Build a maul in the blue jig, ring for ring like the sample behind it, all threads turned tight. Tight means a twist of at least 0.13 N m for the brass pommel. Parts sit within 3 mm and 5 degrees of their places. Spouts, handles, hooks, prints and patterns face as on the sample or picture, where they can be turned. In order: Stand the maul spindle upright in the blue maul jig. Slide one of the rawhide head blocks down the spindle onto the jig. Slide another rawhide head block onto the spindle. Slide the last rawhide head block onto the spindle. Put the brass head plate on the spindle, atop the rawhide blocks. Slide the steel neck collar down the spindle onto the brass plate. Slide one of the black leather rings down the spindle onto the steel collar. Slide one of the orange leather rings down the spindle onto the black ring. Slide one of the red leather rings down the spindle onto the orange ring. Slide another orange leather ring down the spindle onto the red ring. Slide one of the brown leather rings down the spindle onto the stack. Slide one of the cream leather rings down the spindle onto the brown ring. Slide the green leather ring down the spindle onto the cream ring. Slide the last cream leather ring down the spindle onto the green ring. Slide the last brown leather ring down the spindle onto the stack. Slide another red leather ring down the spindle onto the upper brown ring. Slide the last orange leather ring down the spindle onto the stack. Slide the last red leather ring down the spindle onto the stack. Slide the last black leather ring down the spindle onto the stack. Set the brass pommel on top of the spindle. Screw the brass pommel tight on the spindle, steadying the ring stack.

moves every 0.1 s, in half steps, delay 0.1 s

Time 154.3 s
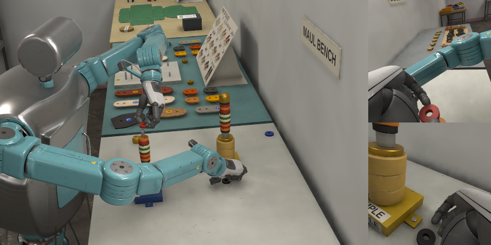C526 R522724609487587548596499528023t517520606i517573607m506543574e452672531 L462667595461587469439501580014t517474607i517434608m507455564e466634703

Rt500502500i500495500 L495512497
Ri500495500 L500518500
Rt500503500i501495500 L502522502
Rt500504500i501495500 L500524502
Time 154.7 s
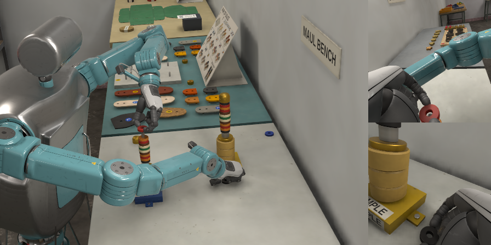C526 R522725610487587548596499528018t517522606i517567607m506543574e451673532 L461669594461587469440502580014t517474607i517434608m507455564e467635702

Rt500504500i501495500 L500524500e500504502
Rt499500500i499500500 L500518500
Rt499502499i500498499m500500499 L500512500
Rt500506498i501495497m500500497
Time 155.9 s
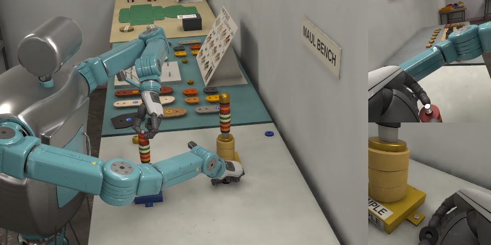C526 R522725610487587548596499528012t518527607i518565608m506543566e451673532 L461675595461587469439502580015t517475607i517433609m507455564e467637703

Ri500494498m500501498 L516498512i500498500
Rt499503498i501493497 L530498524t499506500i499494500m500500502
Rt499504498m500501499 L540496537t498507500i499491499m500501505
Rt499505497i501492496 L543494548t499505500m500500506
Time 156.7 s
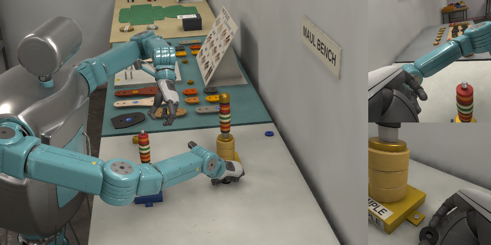C526 R522725610487587548596499528013t518527607i518565608m506545563e451673532 L473672613461587469439501579028t516483607i516423608m507456572e458642715

Rt499506497i501491496 L517488564
Rt499507497 L512492545
Rt499505497 L507496521
Rt499506497 L503498506
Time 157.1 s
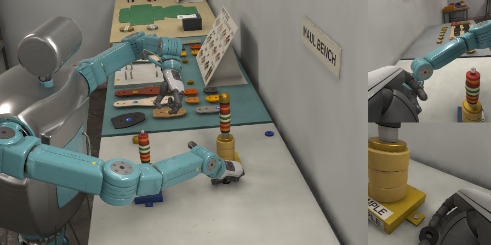C526 R522725610487587548596499528013t518527607i517565608m506545563e451673532 L476669625461587469439501580028t516483607i516423608m507456574e449645722

hold
Rt499507497
hold
Lt501502504i500497506m499501505
Lt502509512i500488514m499499521
Lt501519516i502478516m498478542
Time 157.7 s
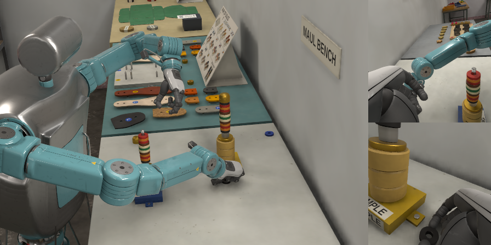C526 R522725610487587548596499528013t518527607i517565608m506545563e451673532 L477669625461587469439501580030t516484609i516421612m506457577e449645722

Lt497525511i504477509m498445544
Lt499519505i505486503m499446529
Lt500511500i504494500m500460509
Lt500504499m500481500
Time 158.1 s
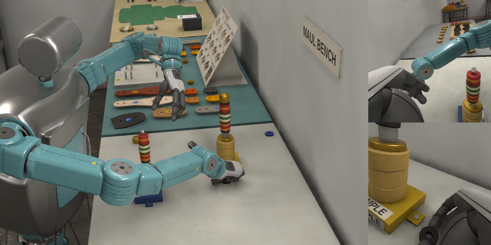C526 R522725610487587548596499528013t518527607i517565608m506545563e451673532 L477669625461587469439501580094t516510624i520395624m504406626e449645722

hold
Lt499501500
R498492500 L497506508500504500500t499490502i500508501m500506500
R493474497 L489514522501510496500t500484502i500514501m500512500
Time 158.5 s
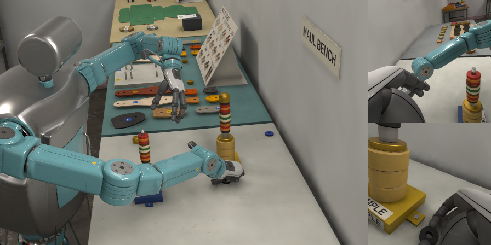C526 R522725610487587548596499528013t518527607i517565608m506545563e451673532 L476669626461587470440501580096t515512623i522395624m504394625e449645722

R483452492t499504498i501493497m500501499e503466465 L479526539503518490500t500485501i500514501m500512500
R466438487502504500500t499502498i501495498 L468538555502526484500t500489500i500512500m500512500
R449432479502506500500i501494498m501500500 L463544566503532481500t500490500i500512500m500512500
R434428473500506500500m500499501 L461546568503534481500t500488500i500511500m500512500
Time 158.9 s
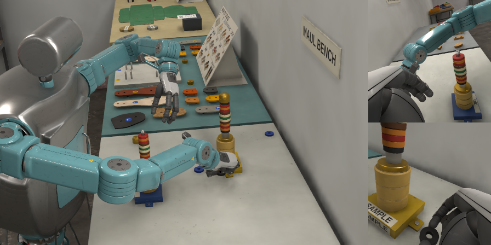C526 R517715608488586549597498526013t517527607i517565608m506545562e451667525 L472676635464590476453504588069t515494625i521413626m504409625e442648727

R427428470500504500500t500503498i501493497 L461546568503536481500t500495500i500504500m500511500
R425428468500504502500t500504498i501492496 L462546570505536481500t500497500i500504500m500505500
R422430467t500505498i502491496e473456439 L462546570505534481500t500498500m500504500
R422430467m500501499e469454442 L462546570503534481500e434516516
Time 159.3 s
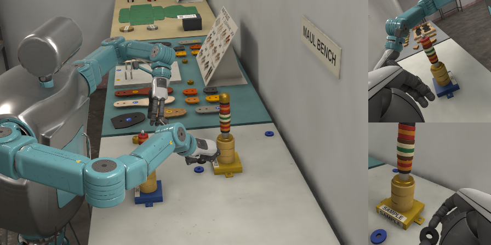C526 R501700601491586549598498522013t517527607i517565608m506544563e447659509 L464686651473595487477507597051t515487625i521421626m504420625e428651733

R422432467t500507497i502490496e466458444 L462546570503534481500t500499500
R422432467 L462546570505536481500t500494499i500505499m500503499
R422432467500496500500 L460548570505536481500t500499500i500501500m500501500
R422434467500492500500 L460550570505534481500
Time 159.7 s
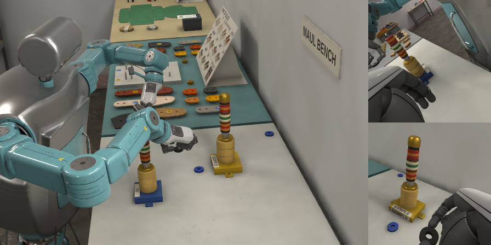C526 R485685594491586549597498522013t517527607i518565608m506545563e440650497 L455696666484599495503506600044t515483624i521425625m504423625e413654736

R425436468500492502500 L461550568504532483500m500499500
R428440474498492502500 L464548562504530485500
R438448489e473462482 L469546551504526487500
R452460507500496502500e489470495 L475544536503518490500
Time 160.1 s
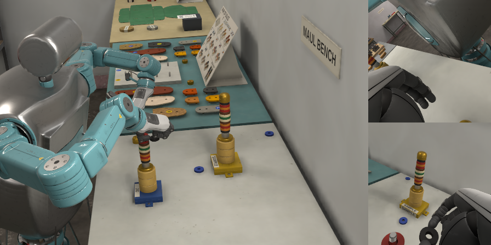C526 R469672588489587549596498527013t517527607i518565609m506545563e431643488 L448707680496600499526502596046t515484625i521423626m504423625e399656735

R472476514500496502500t500505497i501492496e501480506 L483534521501510494500
R487490510t500503498i501494497 L493516509
Rt500502498
Rm500499501
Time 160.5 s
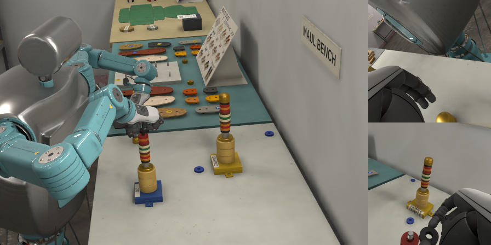C526 R464668590487587548596498528013t517527607i518565608m506545563e430638488 L445713684500600500533500595046t515484625i521423626m504423625e393656734

hold
R499500508t500504498i501493497m500499502 L500508500t500494500i500506500m500505501
R493498523t500506497i501491495m500500501 L502524500e502504502
R490498532m500501500 L502536500t500494500i500506500m500505500e508504501
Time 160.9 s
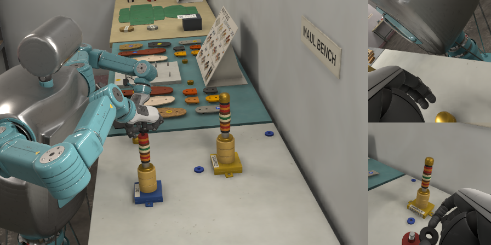C526 R463668590487586549596499528013t517527607i518565608m506544564e430638489 L445713684500600500533500595044t515483625i521424626m504424625e393656734

R492500529m500501499 L502538500t500495500i500506500m500506500e510506501
R495504519 L500530500t500495500i500506500m500506500
R497508508 L500516500t500495500i500506500m500506500
R499514504 Lt500499500i500501500m500506500
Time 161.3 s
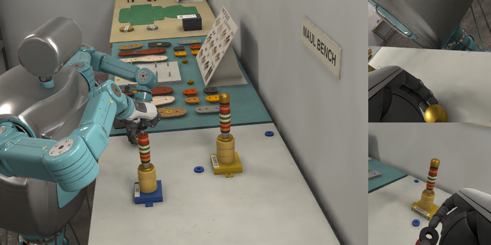C526 R462668596487586548596499528013t517527607i517565608m506545563e434636493 L445721684500600500532500595028t515476625i521433626m504432626e395657735

R500518500 Lm500506499
R500520500 Lt500494499i499505499m500502499
R500520500 Lt501482495i499513496m500504497
R500516500 Lt502471491i499519494m500508497
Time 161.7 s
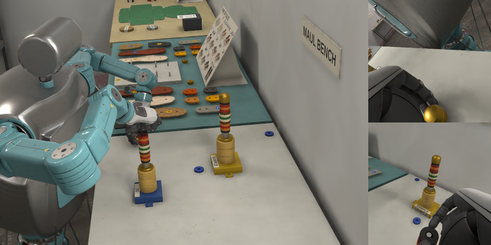C526 R462672596487586549596499528013t517527607i517565608m506545563e435639493 L445721684500600500532500595026t515476625i521434626m504435626e395657735

Lt503468488i499521492m500510496
hold
R500500500 L500500500m501510496
hold
Lt503470489
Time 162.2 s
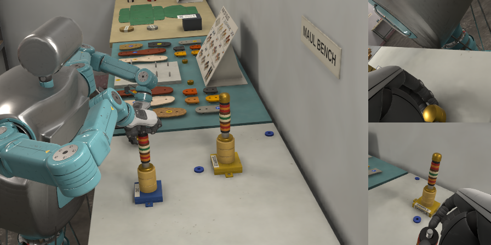C526 R462673596487586549596499528013t517527607i517565608m506545563e435640493 L445721684500600500532500595023t515473624i521435625m503435625e395657735

hold
Rt500506499i501492498
Rt501501505i499500508m500499501
Rt501488515i497518517m500499504
Rt495471516i496536514m500500506
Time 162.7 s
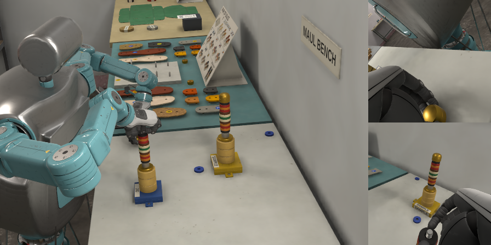C526 R462673596487586549596498529014t518526610i517565613m506545564e435640493 L445721684500600500532500595023t515473624i521435625m504435625e395657735

Rt498469511i499537506m500500506
Rt499475502i501522499m500500506
Rt501487498m500499505
Rt500493498
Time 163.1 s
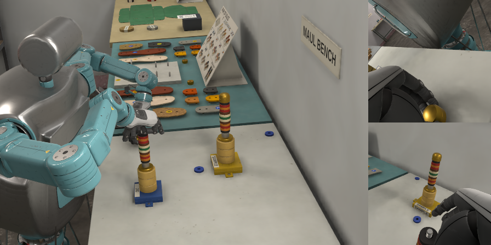C526 R462673596487586549596499529067t516493624i515604624m506544572e435640493 L445721684500600500532500595023t515473624i521435625m504435625e395657735

Ri500501500
Rt499500500i500498501m500500501
R506500485t499511502i500489502 L502488498
R511498464t499517502 L505468493502496500500
